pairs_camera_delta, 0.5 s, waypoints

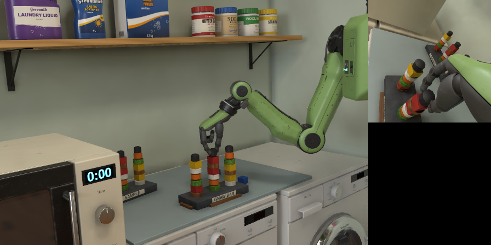R 96 93 1377, 5 98 17, -100 6 -4, 4, tips 0 33 125, 29 58 125, 7 45 69, -10 42 61. Base. Camera 508, -5 -98 -17

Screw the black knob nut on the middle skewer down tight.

position x=+0 y=+0 z=+0 grip=-3 thumb thumb_x=+13 thumb_y=+7 thumb_z=-2 index index_x=-8 index_y=-6 index_z=-2 middle middle_x=+0 middle_y=+0 middle_z=-1 ring ring_x=+0 ring_y=+0 ring_z=+0 | base forward=+0 left=+0 turn_left=+0.0
